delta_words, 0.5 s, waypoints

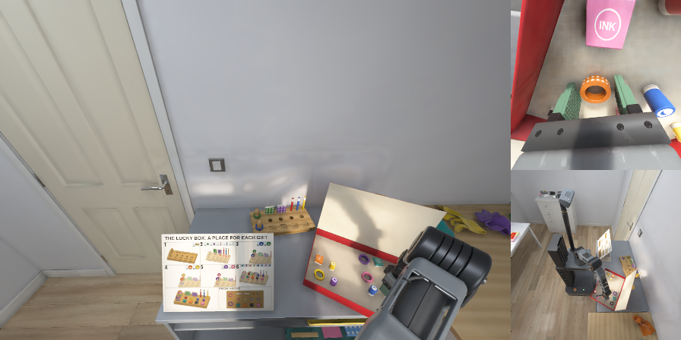R 559 789 333, 0 100 -1, -95 0 -32, 55. Base. Camera 808, 0 53 85, 100 0 0

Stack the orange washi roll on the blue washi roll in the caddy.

R down 1 tipaway 0 close 5 B500500500
